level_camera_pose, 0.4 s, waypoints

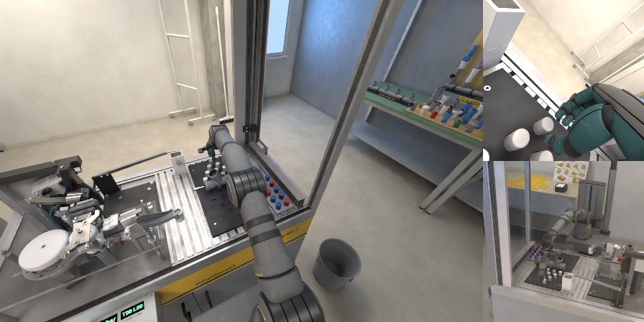R -136 578 706, 0 100 -1, -40 1 92, 25, tips 13 21 104, 18 58 106, 3 58 105. Base. Camera 619, 0 65 76, 100 0 0
R466645426500600499460501592025t500500500i500500500m500500500 B500500500

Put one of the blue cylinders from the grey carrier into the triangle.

R503636428500600500492500600025t500499500
